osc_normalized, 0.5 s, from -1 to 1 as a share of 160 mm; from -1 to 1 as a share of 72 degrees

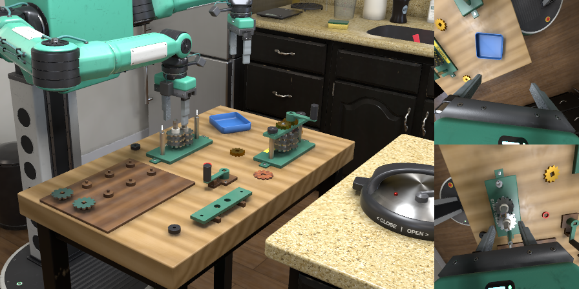R 467 -14 102, 0 1 -100, 100 1 0, 52. L 436 330 203, 1 -1 -100, -82 58 -2, 110. Base. Camera 1488 -1198 699, -55 74 -40, 80 60 1

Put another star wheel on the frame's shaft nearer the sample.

[-0.028, -0.468, 0.176, -0.002, -0.001, 0.048, -0.11, 0.000, -0.001, 0.000, 0.000, 0.000, 0.000, -1.00, 0.000, 0.000, 0.000]
